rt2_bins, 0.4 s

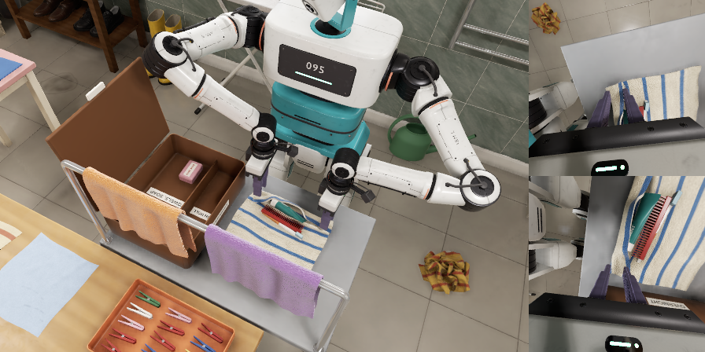R 294 -70 44, 3 0 -100, 100 7 3, 29. L 310 158 44, 3 0 -100, 100 -7 3, 29. Base. Camera 967 229 1066, -56 -24 -79, -44 90 4

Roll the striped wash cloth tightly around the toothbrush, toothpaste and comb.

0 119 129 114 130 106 114 202 113 125 114 127 107 142 203 128 128 128
